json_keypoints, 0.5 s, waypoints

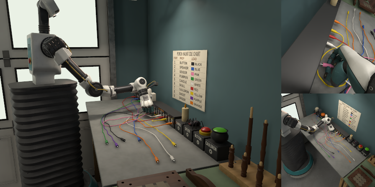R 550 -400 12, 28 4 -96, -39 -91 -15, 1, tips 16 34 106, 19 56 108, 6 45 63, -10 43 56, -22 42 51. Base. Camera -269 -1491 419, 55 82 -19, 83 -56 -2
{"arm": {"points": [515.7, -404.8, 126.8, 553.8, -390.6, 13.5, 545.6, -409.4, 10.3], "thumb": [15.7, 34.4, 106.3], "index": [18.9, 55.5, 108.3], "middle": [6.3, 44.8, 62.7], "ring": [-9.8, 42.6, 55.8], "little": [-22.1, 42.0, 50.7]}, "base": [0.0, 0.0, 0.000]}

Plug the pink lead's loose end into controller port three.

{"arm": {"points": [520.1, -405.8, 127.8, 558.7, -391.7, 14.6, 550.9, -409.8, 11.4], "thumb": [18.7, 46.4, 100.5], "index": [21.2, 43.8, 101.1], "middle": [6.3, 44.9, 62.7], "ring": [-9.9, 42.8, 55.7], "little": [-21.5, 41.1, 51.3]}, "base": [0.5, 0.2, 0.001]}
